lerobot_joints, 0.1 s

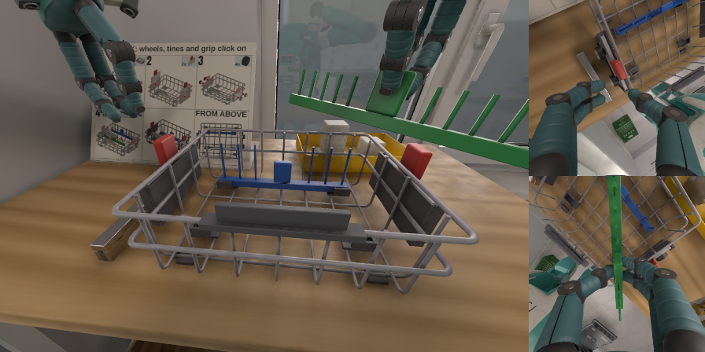R joints 69 72 -36 125 102 -99 131, 362 -209 214, 0 15 -99, 46 -88 -14, 5, tips 0 -10 144, 12 13 146, -12 12 147. L joints 102 47 -82 79 -61 82 -90, 498 72 181, -19 -25 -95, -74 -60 31, 31, tips 0 24 145, 12 -24 146, -12 -24 146. Torso joints 474. Base. Head -16 31. Camera 194 -25 230, 82 -24 -51, -28 -96 0
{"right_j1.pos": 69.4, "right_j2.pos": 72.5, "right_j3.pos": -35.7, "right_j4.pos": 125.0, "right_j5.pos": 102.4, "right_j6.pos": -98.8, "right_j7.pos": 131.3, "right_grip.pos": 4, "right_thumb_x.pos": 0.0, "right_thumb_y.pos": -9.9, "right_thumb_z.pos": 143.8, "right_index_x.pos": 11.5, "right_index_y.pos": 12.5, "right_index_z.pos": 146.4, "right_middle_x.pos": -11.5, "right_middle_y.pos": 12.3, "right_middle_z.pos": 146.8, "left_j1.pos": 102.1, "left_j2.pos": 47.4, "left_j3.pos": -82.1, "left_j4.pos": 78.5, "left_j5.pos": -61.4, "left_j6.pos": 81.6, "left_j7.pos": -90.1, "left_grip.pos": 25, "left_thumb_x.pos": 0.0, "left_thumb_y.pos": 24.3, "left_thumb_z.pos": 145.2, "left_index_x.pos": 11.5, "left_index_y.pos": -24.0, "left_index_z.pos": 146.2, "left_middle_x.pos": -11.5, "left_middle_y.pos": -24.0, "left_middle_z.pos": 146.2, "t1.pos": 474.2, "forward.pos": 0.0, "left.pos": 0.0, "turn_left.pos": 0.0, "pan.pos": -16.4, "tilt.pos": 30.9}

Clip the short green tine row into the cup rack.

{"right_j1.pos": 79.0, "right_j2.pos": 60.6, "right_j3.pos": -45.6, "right_j4.pos": 120.9, "right_j5.pos": 99.0, "right_j6.pos": -100.6, "right_j7.pos": 124.9, "right_grip.pos": 0, "right_thumb_x.pos": 0.0, "right_thumb_y.pos": 21.0, "right_thumb_z.pos": 123.9, "right_index_x.pos": 11.5, "right_index_y.pos": -15.4, "right_index_z.pos": 130.4, "right_middle_x.pos": -11.5, "right_middle_y.pos": -18.6, "right_middle_z.pos": 129.8, "left_j1.pos": 97.9, "left_j2.pos": 48.6, "left_j3.pos": -83.5, "left_j4.pos": 76.3, "left_j5.pos": -59.6, "left_j6.pos": 79.8, "left_j7.pos": -85.4, "left_grip.pos": 25, "left_thumb_x.pos": 0.0, "left_thumb_y.pos": 24.6, "left_thumb_z.pos": 145.2, "left_index_x.pos": 11.5, "left_index_y.pos": -24.5, "left_index_z.pos": 146.0, "left_middle_x.pos": -11.5, "left_middle_y.pos": -23.9, "left_middle_z.pos": 146.1, "t1.pos": 475.1, "forward.pos": 0.0, "left.pos": 0.2, "turn_left.pos": 0.0, "pan.pos": -16.3, "tilt.pos": 30.9}
